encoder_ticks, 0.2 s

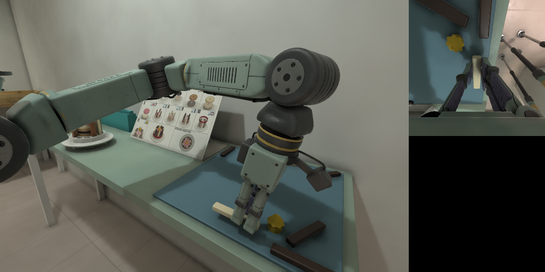R joints 16 105 86 107 70 100 -19, 393 -399 49, 5 20 -98, -97 25 0, 17. Torso joints 619. Base. Camera 97 -418 295, 89 32 -32, 35 -94 2
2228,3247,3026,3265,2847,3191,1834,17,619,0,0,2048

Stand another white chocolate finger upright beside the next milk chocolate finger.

2182,3245,3003,3305,2853,3170,1826,14,619,0,0,2048
